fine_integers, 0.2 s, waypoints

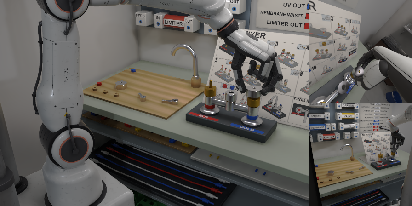R 600 -195 153, 2 -3 -100, 57 -82 3, 41, tips 22 35 176, 34 97 178, 9 97 177, -14 61 79, -31 59 72. Base. Camera -274 -738 587, 59 68 -43, 74 -67 -4
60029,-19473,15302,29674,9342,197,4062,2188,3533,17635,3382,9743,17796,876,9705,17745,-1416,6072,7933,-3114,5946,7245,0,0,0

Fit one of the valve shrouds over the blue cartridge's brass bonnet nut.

60021,-19460,12741,29670,9338,215,1468,2306,5167,17236,3249,8806,17597,851,8917,17535,-1466,6051,7929,-3019,5848,7318,10,-28,0
